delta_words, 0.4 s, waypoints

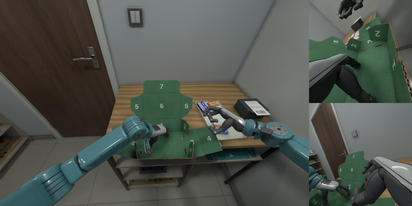R 217 396 316, -91 42 -4, -14 -22 97, 29, tips 16 16 107, 16 78 108, 6 43 74. L 21 534 306, 1 100 2, -77 3 -64, 96, tips 16 10 122, 22 -106 124, 4 -106 125. Base. Head -2 42. Camera 550, 0 67 74, 100 0 0

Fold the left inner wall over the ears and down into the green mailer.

R left 24 down 3 away 15 tipnear 10 cw 4 tipleft 13 close 1t500500500i500500500m500500501 L left 3 down 14 near 2 tipnear 1 ccw 1 tipleft 1t504498500i500500500m498501501 B500500500
